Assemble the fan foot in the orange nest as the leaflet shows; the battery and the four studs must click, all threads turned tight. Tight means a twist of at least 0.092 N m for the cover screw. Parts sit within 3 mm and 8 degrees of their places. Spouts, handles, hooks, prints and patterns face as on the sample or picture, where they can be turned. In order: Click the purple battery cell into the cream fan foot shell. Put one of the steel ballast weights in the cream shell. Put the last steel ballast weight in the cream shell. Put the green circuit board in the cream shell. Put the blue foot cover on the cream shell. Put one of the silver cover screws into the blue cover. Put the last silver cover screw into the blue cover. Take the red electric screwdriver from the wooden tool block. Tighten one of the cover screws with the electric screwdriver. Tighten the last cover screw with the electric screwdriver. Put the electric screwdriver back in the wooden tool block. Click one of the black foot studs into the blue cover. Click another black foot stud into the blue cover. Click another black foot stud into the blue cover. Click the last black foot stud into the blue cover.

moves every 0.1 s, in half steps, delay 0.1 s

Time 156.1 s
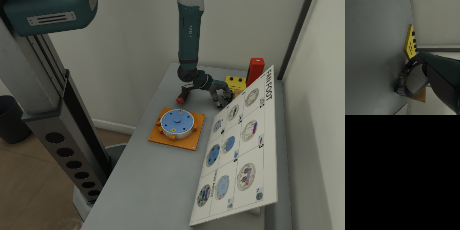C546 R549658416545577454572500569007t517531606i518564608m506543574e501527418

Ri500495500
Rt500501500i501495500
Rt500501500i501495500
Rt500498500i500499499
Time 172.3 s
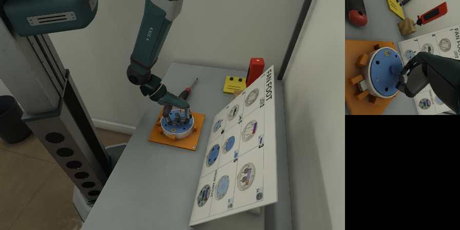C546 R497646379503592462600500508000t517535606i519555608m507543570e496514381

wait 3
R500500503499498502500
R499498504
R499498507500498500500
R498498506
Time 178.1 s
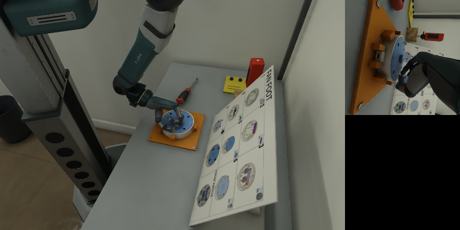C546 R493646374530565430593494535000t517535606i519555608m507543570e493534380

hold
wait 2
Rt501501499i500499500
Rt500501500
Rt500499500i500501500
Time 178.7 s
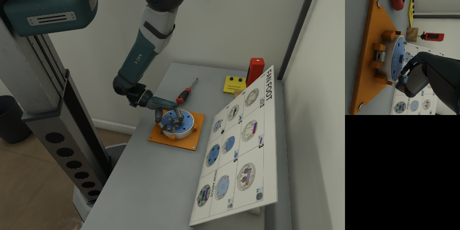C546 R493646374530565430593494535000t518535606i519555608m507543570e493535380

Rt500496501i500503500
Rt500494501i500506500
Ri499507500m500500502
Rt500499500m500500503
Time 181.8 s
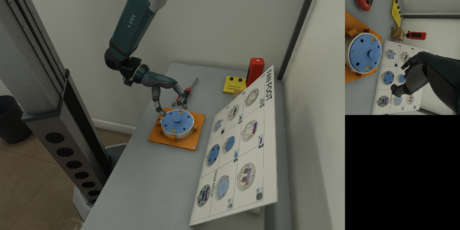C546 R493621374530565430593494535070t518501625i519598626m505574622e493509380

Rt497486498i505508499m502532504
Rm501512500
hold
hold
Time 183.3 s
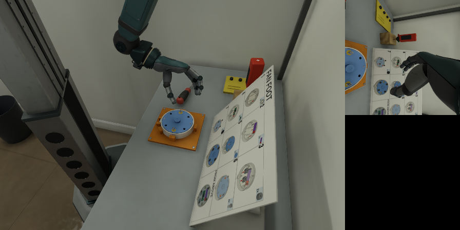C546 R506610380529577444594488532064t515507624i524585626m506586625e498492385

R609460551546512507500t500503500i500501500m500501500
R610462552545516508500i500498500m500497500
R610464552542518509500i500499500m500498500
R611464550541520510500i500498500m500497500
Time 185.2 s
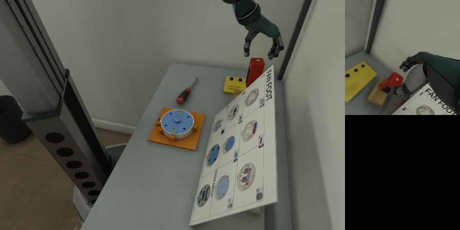C546 R566596410502599510598500481058t515510625i524583626m506584625e499464409

R500516497
R500534497
R500552497
R501556498
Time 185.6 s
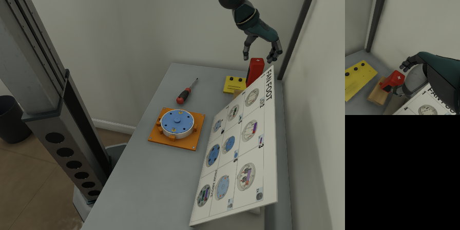C546 R566602410502600510598500481058t515510625i524583626m506584625e500469408

R500552500
R500538500
R500520500
hold
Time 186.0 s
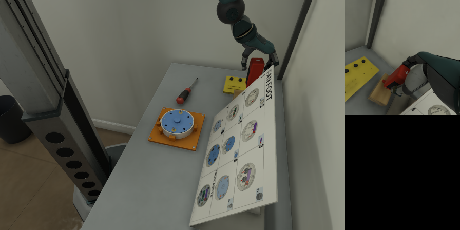C546 R566610410502600510598500481058t515510625i524583626m506584625e502477408

hold
Rt500505500i500495500m500495500
hold
Rm500495500
Rt500504500i500495500m500495500
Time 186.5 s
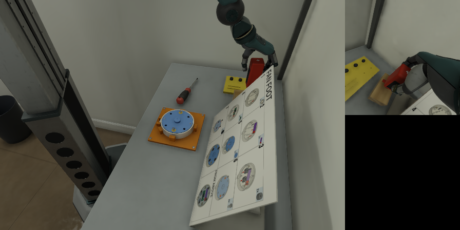C546 R566610410502600510598500481050t515514625i524579626m506579625e502477408

Rt500504500i500495500m500495500
Rt500504500i500494500m500495500
Rt500504500i500494500m500495500
Rt500504500i500494500m500495500
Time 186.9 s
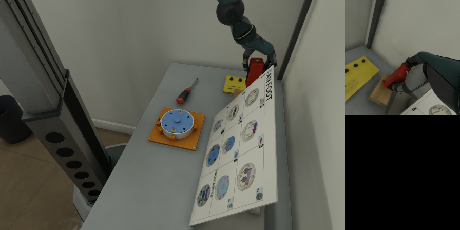C546 R566610410502600510598500481040t515518625i524573626m506574626e502477408

Rt500502499i500498499m500499499
Rt500508499i500497499m500498499
Rt501513497i500495498m500496498
R500500500t501514498i499494499m500494499
Rt501514498i499493499m500493499
Rm500493498
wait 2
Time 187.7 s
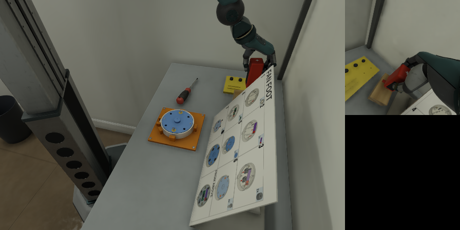C546 R566610410502600510598500481037t515520624i524571625m506572625e502477408

R500484500
R500464500
R501436498
R494416498
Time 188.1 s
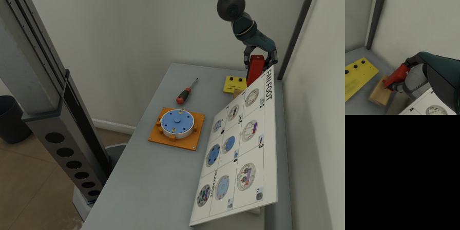C546 R566604410502600510598500481037t515519625i524571626m506572625e501471408

R468414495500502500500
R435428488500504500500
R404458481500506500500
R387480477502508501500
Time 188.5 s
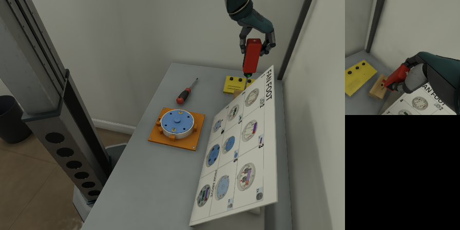C546 R555589407503599510598499479037t515519625i524571626m506572625e495454407

R378496478502508501500
R377498476502510501500
R377500476502510501500
R377500476502510501500
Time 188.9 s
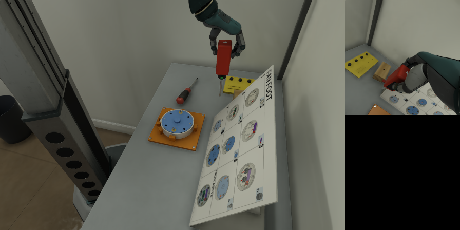C546 R533589403503599510596500473037t515519625i524571626m506572625e493450404

R380500476502512501500
R387502477502512501500
R404508481500512503500
R425514485499510502500
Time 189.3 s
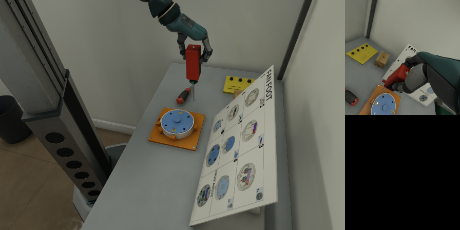C546 R507590398504599511593500464037t515519625i524571626m506572625e492451396

R452520489500506500500
R474522494500504500500
R490516497
hold
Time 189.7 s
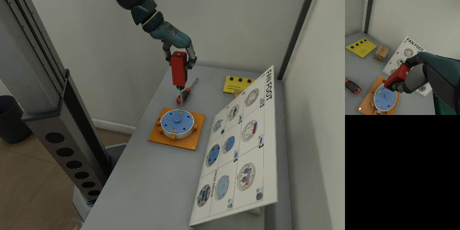C546 R500594397504599510592500461037t515519625i524571626m506572625e494457393

hold
hold
hold
hold
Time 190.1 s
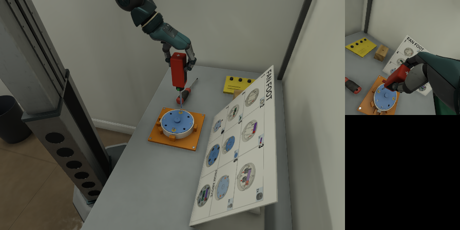C546 R500594397504599510592500461037t515519625i524571626m506572625e494457393

hold
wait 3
R498504506500498500500
R494512511499496502500
R495518509
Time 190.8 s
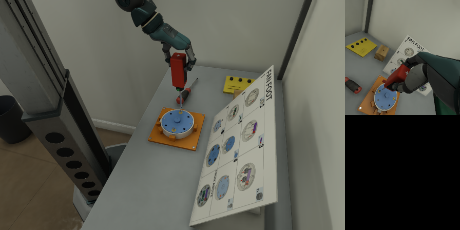C546 R499595398504599510593501462037t515519625i524571626m506572625e495459393

R499516504500498500500
R499514502
R500510500t502514497
R500508500
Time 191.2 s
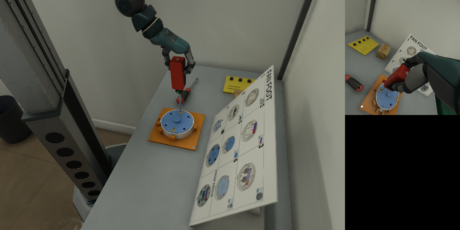C546 R499598398503599510593501463037t515519625i524571626m506572625e496462394

R500506500
hold
R500504500
hold
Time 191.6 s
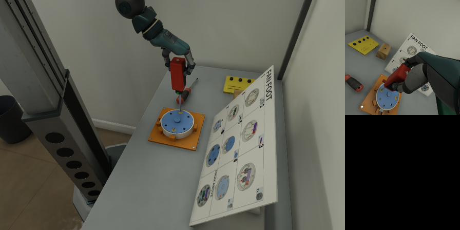C546 R499599398504599510593500463037t516519624i524571626m506572625e496463394

hold
hold
hold
hold
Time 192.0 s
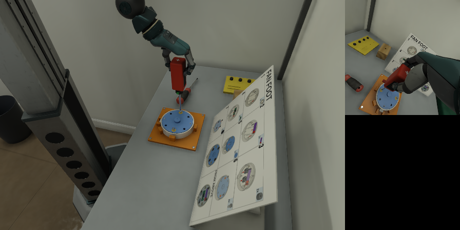C546 R499599398504599510593500463037t516519624i524571626m506572625e496463394

hold
hold
R498506499
hold
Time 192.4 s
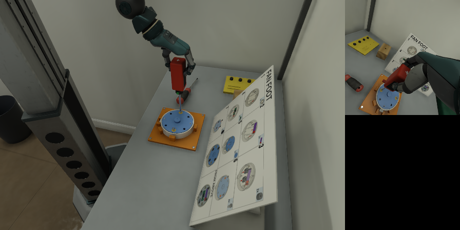C546 R499599398504599510593500463037t516519624i524571626m506572625e496464394

R499508502
hold
hold
R498508499t500514497m500495499
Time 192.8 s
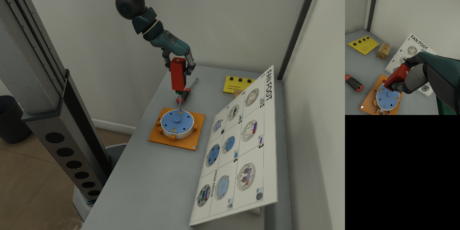C546 R499600399504599510593500463037t516519624i524571625m506572625e497464394

hold
R498508499
hold
R497508500
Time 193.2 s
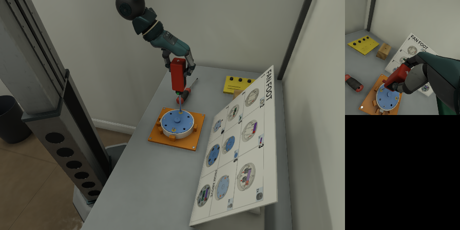C546 R499600398504599510593500463037t516520624i524571625m507572625e497464394

R497508500
R498508499
R498510499
hold
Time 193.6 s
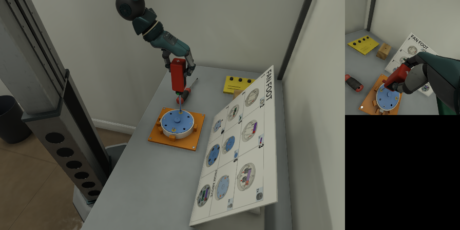C546 R499600398504599510593500463037t516520624i524571625m507572625e497465394

hold
hold
hold
hold
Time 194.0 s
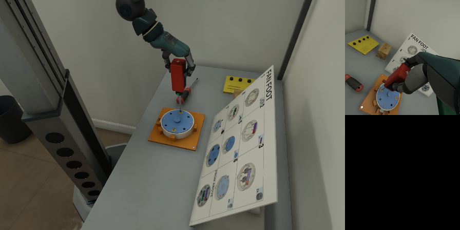C546 R499601398504599510593500463037t516520624i524571625m507572625e497465393

R499508502
hold
R498508499
R498508499
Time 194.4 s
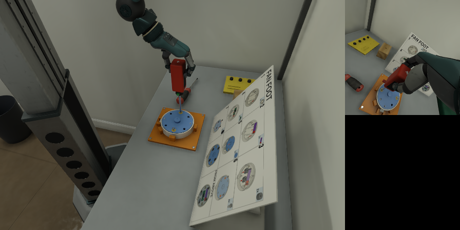C546 R499601398504599510593500463037t516520624i524571625m507572625e497465393

hold
hold
R500508500
hold
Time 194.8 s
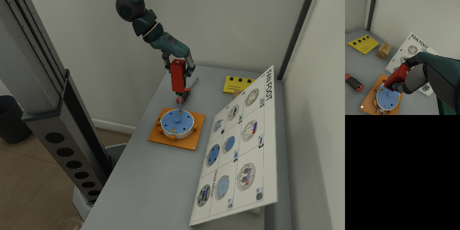C546 R499601398504599510593500463037t516520624i524571625m507572625e497466393

hold
R498508499
hold
R499508502
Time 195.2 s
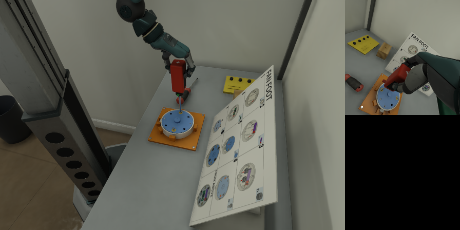C546 R499601398504599510593500463037t516520624i524571625m507572625e497466393

hold
hold
hold
R500506497t506513499m499492499
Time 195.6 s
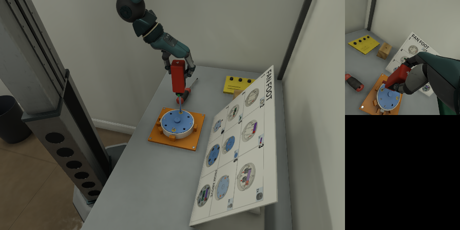C546 R499602399504599510593500463037t511520623i524571625m507574625e497466394

hold
Rt512513499
Rt516513499
hold
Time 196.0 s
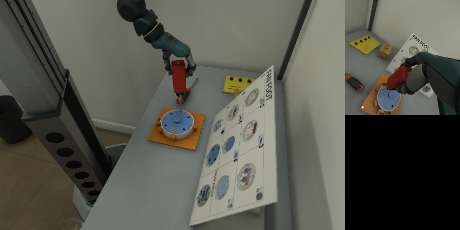C546 R499602399504599510593500464036t504521623i524569625m509576626e497466395

R496508492
hold
Rm497490497
hold
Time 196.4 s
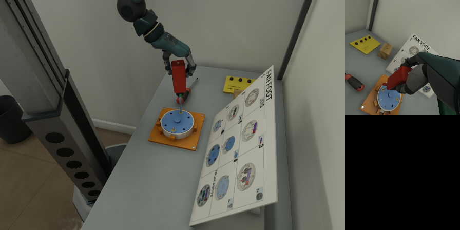C546 R499602399504599510594500465036t504521623i524569625m508576626e497466395

hold
hold
hold
R498504490
R498498490
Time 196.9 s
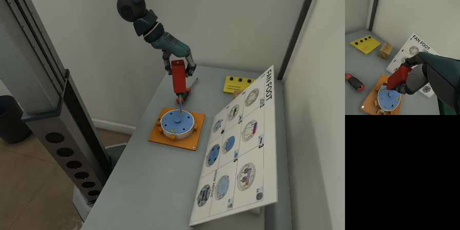C546 R499602400504599510594500465036t504520623i524568625m508575625e497466395

R496496492499502502500
R496496492496496502500
R498494493489484504500
R499494494482474506500t517514498i498495499m498489497
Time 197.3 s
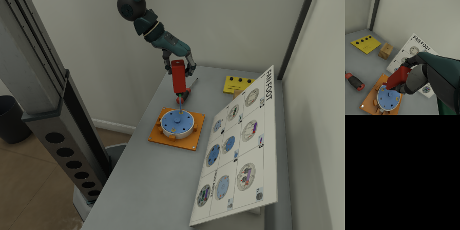C546 R499601400502600508595500468037t506520624i524569625m507575626e497465395

R498494496478468505500
R500494497476466504500
R498494499476466501500
R498494499476468501500
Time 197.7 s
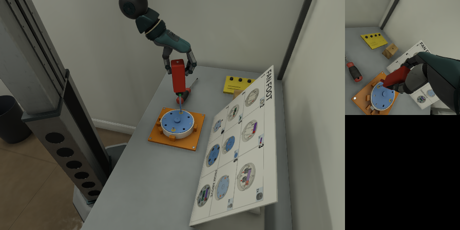C546 R499601400499600494599501489038t513519625i523570625m506573626e497464397

R497496497477470499500t507515497m499493498
R498496499480472499500
R497496500481476498500
R497498500484480497500t500514497m500495498
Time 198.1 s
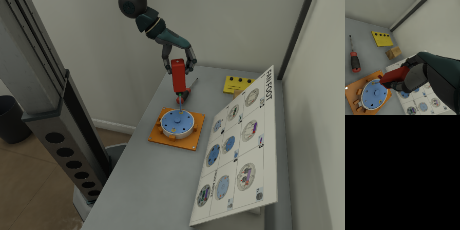C546 R499601400503597476599500514037t522519625i523571626m505571625e498465400

R496496499488486498500
R498494499t497514498
R500490500498498499500t496513498
R500490500
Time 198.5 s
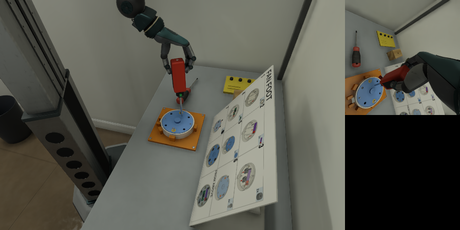C546 R499600399506595470597500522037t521519625i523572626m505571625e498465400

Rt496514497i500492498
hold
hold
R500482497
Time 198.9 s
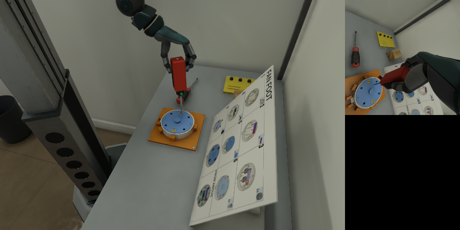C546 R499599399507595470597500523037t518519625i523571625m505572625e498464400

R498466493500504500500
R493460471506520499500t498514497
R487466443513536500500
R482474421518550500500
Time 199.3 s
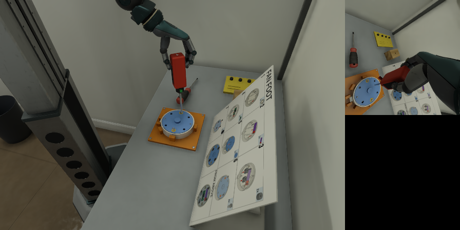C546 R498593396504596473599500514037t517519624i523571625m505572625e494457395

R481482409520558498500
R480492414518554497500
R483502426515546497500
R487512450508530499500t498514497m501494498
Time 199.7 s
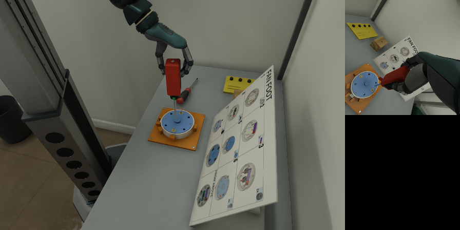C546 R494591380498599486597499476037t516519624i523571625m505572625e487453380

R493520471504516498500
hold
R498504496
hold
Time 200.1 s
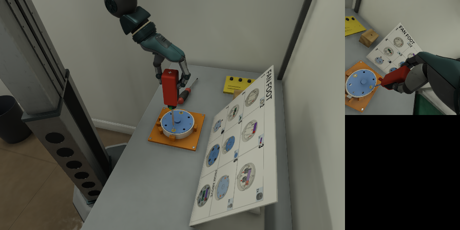C546 R493594375497599490594499466037t514519624i524571625m507573625e487456376

hold
hold
hold
Rt501513497m499493498
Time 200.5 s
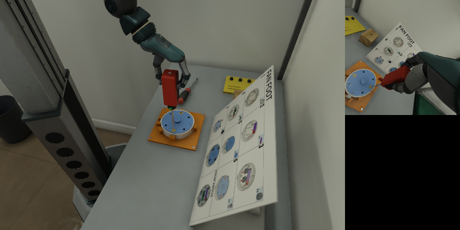C546 R493594375497599489594499466037t514519624i524571625m507573625e487456376

hold
hold
hold
hold
hold
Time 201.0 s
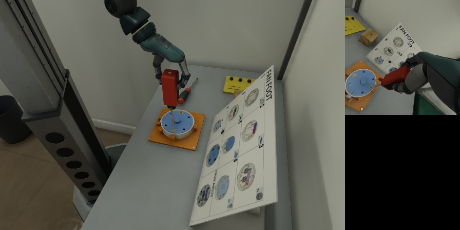C546 R493594375497599489594499466037t515519624i524571625m506573625e487456376

R496506505
R494514511500500497500
R494518511
R498518506
R499516502
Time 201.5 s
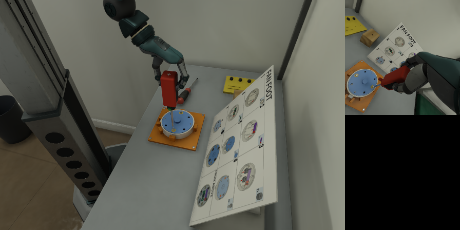C546 R493596376499599489594498466037t515519624i524571625m506573625e488460376

R500512500
R500508500
R500506500
R499506502
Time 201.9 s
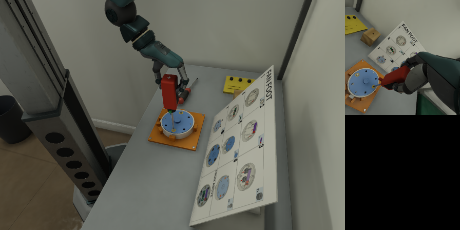C546 R493599376499599489594498466037t515519624i524571625m506572625e489463375

hold
hold
hold
hold
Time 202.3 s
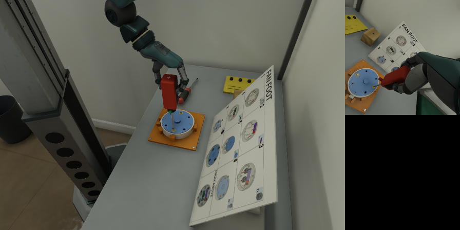C546 R492599376499599489594497466037t515519624i523570625m506572625e489463375

hold
hold
R500504500
R500506500t502514498m500494499
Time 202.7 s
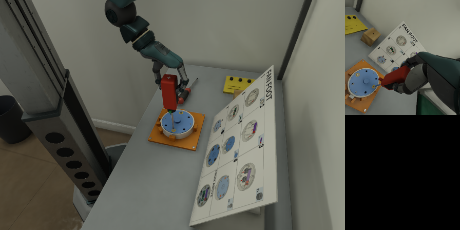C546 R492599376499599489594497466037t515519624i523570625m506572625e490464375

hold
R498506499
R498508499
hold
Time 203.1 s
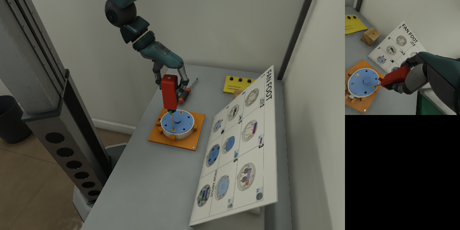C546 R493600376499599489594497466037t515519624i523570625m506572625e490464375

hold
hold
hold
hold
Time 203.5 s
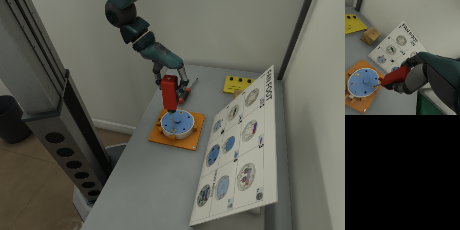C546 R493600376499599489594497466037t515519624i523570625m506572625e490464375

R499506502
hold
R500508500
hold
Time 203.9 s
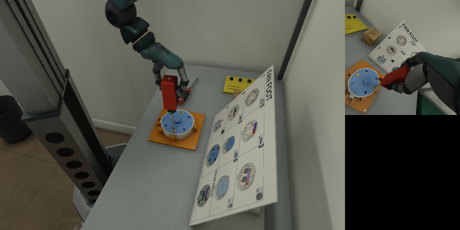C546 R493600376499599489594497466037t515519624i523570625m506572625e490464375

hold
hold
R499508502
hold
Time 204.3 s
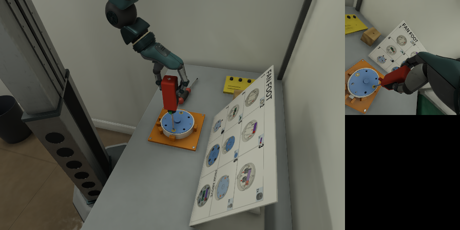C546 R493600376499599489594497466037t515519624i523570625m506572625e490464375

R497508500
hold
hold
R500508500
